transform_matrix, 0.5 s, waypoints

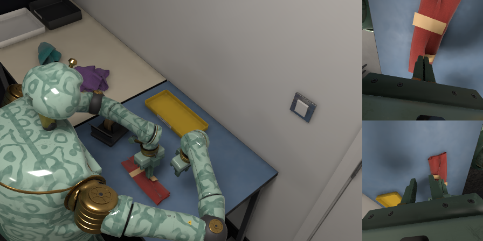R 449 -158 167, -1 23 -97, -100 -2 0, 29. L 385 -44 69, -11 -12 -99, 99 3 -11, 1. Base. Camera -96 -734 1282, 46 51 -73, 78 -63 5
right matrix: 0.022 -1.000 -0.010 0.449 -0.974 -0.024 0.225 -0.158 -0.226 0.004 -0.974 0.167; gripper: 0.029
left matrix: -0.047 0.993 -0.108 0.385 0.993 0.034 -0.117 -0.044 -0.113 -0.112 -0.987 0.069; gripper: 0.001
base: 0.000 0.000 0.000

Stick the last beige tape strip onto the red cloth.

right matrix: 0.022 -1.000 -0.010 0.449 -0.974 -0.024 0.226 -0.158 -0.226 0.005 -0.974 0.166
left matrix: -0.075 0.938 -0.339 0.372 0.991 0.032 -0.129 -0.045 -0.110 -0.346 -0.932 0.039; gripper: 0.024
